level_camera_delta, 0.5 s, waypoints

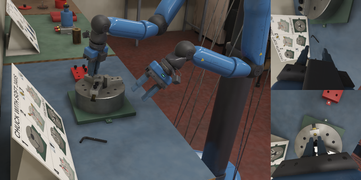R -151 536 1106, -17 98 14, 63 -1 78, 15. L 48 517 909, -68 70 -21, 70 71 7, 48. Base. Camera 685, 3 49 87, 100 -6 0

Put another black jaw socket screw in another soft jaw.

R500508500500500500486 L500500500 B500500500
